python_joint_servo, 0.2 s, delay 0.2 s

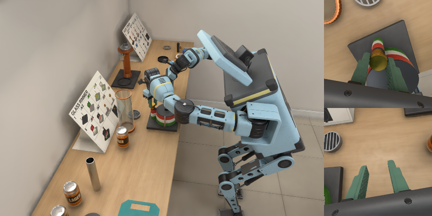R joints 110 58 -74 119 -126 73 55, 589 -251 136, 65 9 -76, 13 -99 -1, 36. L joints 123 -2 -79 54 84 -99 -162, 605 -24 132, 0 -1 -100, -60 -80 1, 29. Torso joints 334. Base. Camera 373 1235 1146, 11 -77 -63, -99 -14 0
right.servo_j([1.919, 1.007, -1.292, 2.072, -2.191, 1.272, 0.968])
right.gripper.move(0.036)
left.servo_j([2.140, -0.032, -1.382, 0.943, 1.472, -1.720, -2.821])
left.gripper.move(0.029)
torso.move(0.334)
base.move(0.000, 0.000, 0.000)

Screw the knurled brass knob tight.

left.servo_j([2.140, -0.033, -1.380, 0.942, 1.471, -1.722, -2.840])
left.gripper.move(0.043)
